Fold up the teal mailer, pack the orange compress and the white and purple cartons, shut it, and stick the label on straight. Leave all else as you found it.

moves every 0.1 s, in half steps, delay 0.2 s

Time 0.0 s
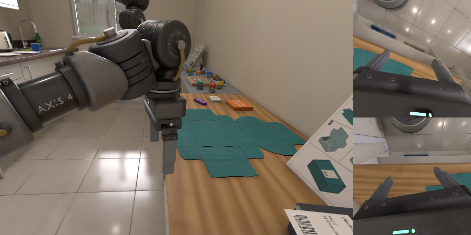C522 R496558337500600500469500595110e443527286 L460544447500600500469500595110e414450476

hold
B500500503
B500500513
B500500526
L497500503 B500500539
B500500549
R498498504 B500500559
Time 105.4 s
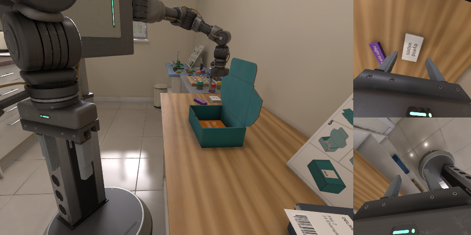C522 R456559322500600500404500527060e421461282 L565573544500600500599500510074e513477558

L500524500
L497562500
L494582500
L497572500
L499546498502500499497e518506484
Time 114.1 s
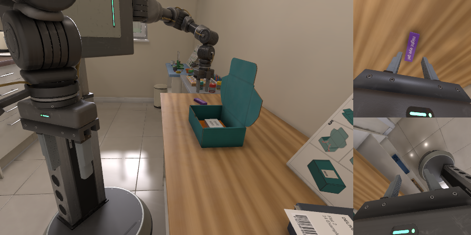C522 R456559322500600500404500527060e421461282 L541574529500600500588501548051e502477565

L498508501500500500497
L494542502
L491574502
L494578502
L498560501500500500497
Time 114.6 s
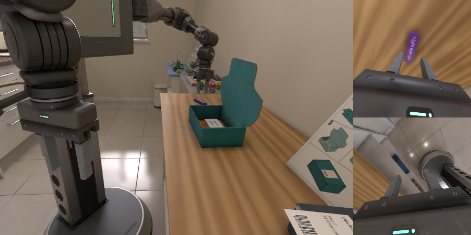C522 R456559322500600500404500527060e421461282 L540580528500600500588500548045e505478564

L499532498
L499508498499500498497
hold
L498498501500500500497
L500500500
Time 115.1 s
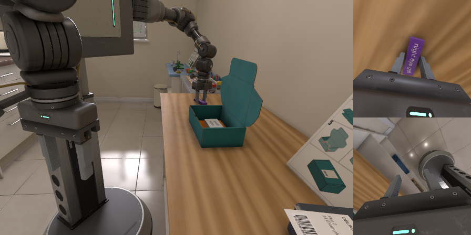C522 R456559322500600500404500527060e421461282 L540590528500600500588500548039e509478561

L502500499500500500497
L500500500
L500500500500500500497
hold
L500500500500500500497
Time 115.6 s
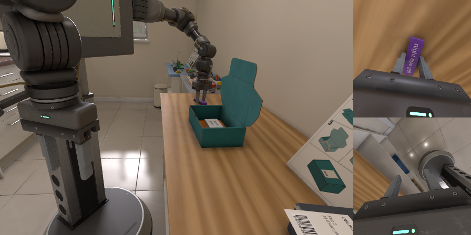C522 R456559322500600500404500527060e421461282 L540590529500600500588500548033e509478561

hold
L500494500
L500462500
L499428498
L496414490
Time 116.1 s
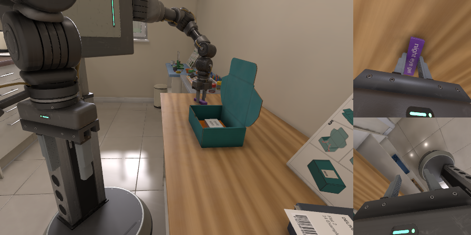C522 R456559322500600500404500527060e421461282 L540587529500600500588500548029e507478562

L492418478500502500500
L482434446500512500500
L475452413501522502500
L472470392501528502500
L470482383500528500500
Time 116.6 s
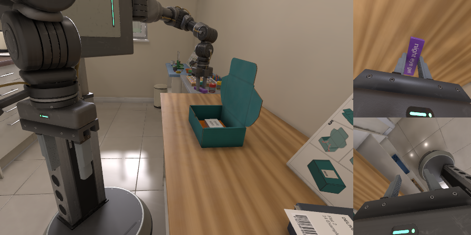C522 R456559322500600500404500527060e421461282 L537569521500600500590500543029e502477565

L471488382500524500500
L473490380498520501500
L480492380498516501500
L488494383498514501500e595482377
L498494382500512500500e585476370
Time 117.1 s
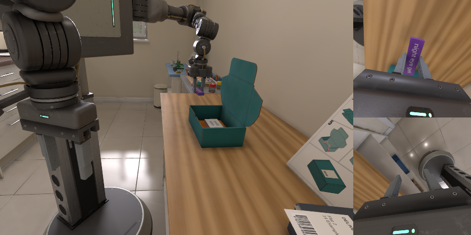C522 R456559322500600500404500527060e421461282 L530565486501600500598499521029e530476543

L509494386500510500500e568484374
L517500389e552494383
L527502394
L532504400
L536504402
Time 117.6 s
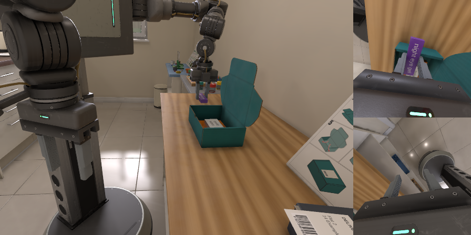C522 R456559322500600500404500527060e421461282 L533564456500600500599500514029e547472509

L539504402
L536502410
L522502443
L507500481
hold
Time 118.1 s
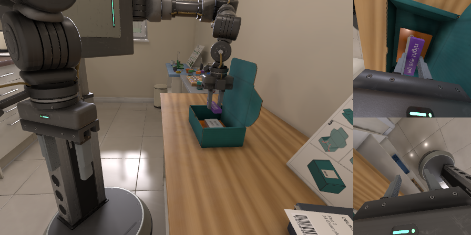C522 R456559322500600500404500527060e421461282 L542565433500600500599500514029e551473490

hold
hold
hold
L500536500e501518492
L498570501e499542490
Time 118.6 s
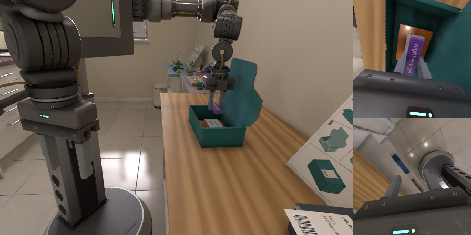C522 R456559322500600500404500527060e421461282 L542565433500600500599500514029e551473487

L498574501e499546493
L498556501500500500515
L500530500
hold
hold
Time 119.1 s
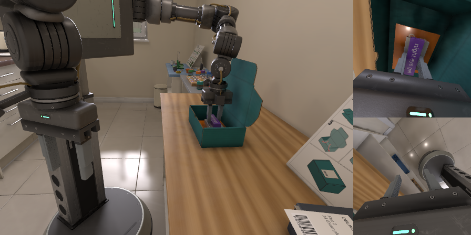C522 R456559322500600500404500527060e421461282 L542580433500600500599500514043e551482485

L498492501
L500460500
L498428507
L485428532
L469448562
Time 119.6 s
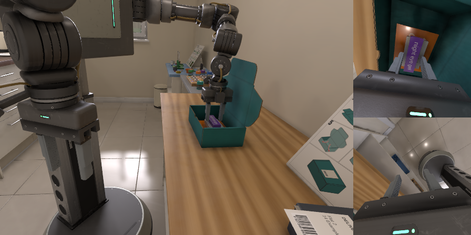C522 R456559322500600500404500527060e421461282 L542575433500600500599500514044e551480486

L460470582e492476576
L458484592
L458492595
L458494589e479482579
L472494553e487480549
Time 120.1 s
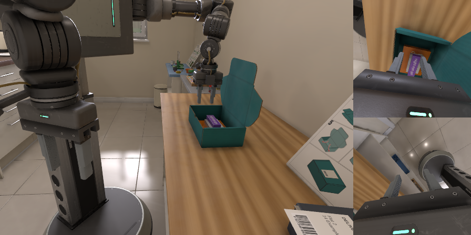C522 R456559322500600500404500527060e421461282 L533564452500600500599500514044e549472502

L490498516e496490514
hold
hold
L500500500
hold
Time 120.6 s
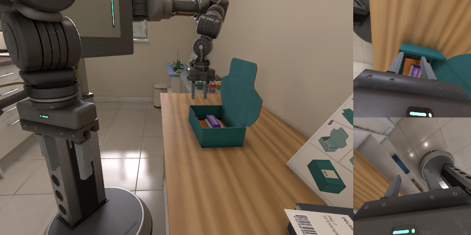C522 R456559322500600500404500528060e421461282 L529564461500600500599500514044e546470513

B500500504
B502500516
B504500534
R504500502 L503502503 B506500550
B508500560
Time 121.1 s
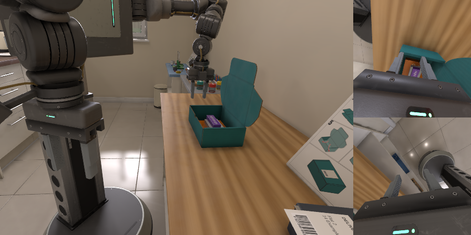C522 R462559324500600500403500523060e429461282 L527563466500600501598500519044e543469519

R504498505 B509500565
L498500501 B508500566
B507500561
B506500550
B505500534
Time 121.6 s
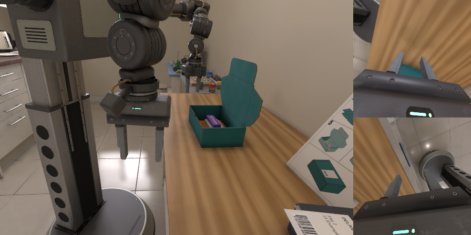C522 R491559338500600500400500499060e468461290 L521564492500600500591500541044e523470547

R497500497 L500498497 B502500517
hold
R496500495 L500498494
hold
hold
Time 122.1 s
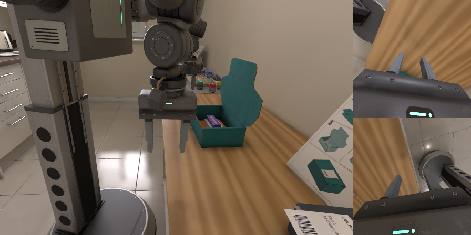C522 R498559343500600500400500493060e478461293 L518564499500600500588500547044e517470553

hold
R549496529521500503489 L525492492479506494491
R596490555542498506479 L549482484458512489483
R617486568551498506500 L561478484447516485500
R621484569552498505473 L563476484444516485477
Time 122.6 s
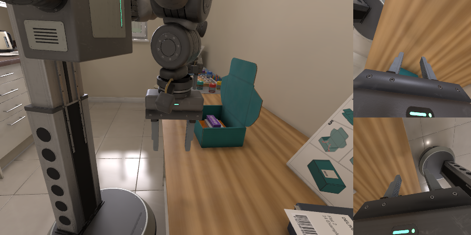C522 R507558348497599514400499493054e478463293 L523562496503599486590503543042e510471561

R623482568552498505500e540530534 L563474484446516484500
R622482566554498504489e548532543 L564472482446516484491
R622482566554498504500 L561470481446516484500
R619482563552498505492 L561470484446514484490
R615480562549498505500 L556472485449514484500
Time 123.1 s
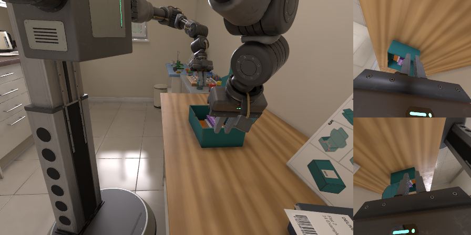C522 R536554365492584554401497490016e486469300 L538556492510582444596507528010e494475574

R612482561549500505494 L555474487451514484500
R603484569542500503500e565554621 L554478474463510488500
R588488577531500502500e552554627 L552486462478506493500
R556492558517500501500 L535492467489504496500
R521498524507500499500 L512496487
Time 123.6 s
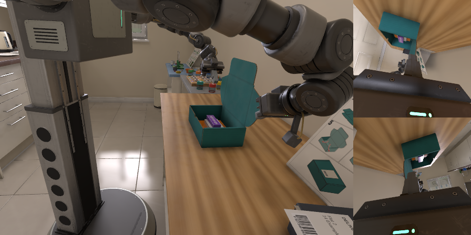C522 R567549385486553584401496486000e507486334 L554549486510552415599503514000e496482572

hold
hold
hold
hold
hold
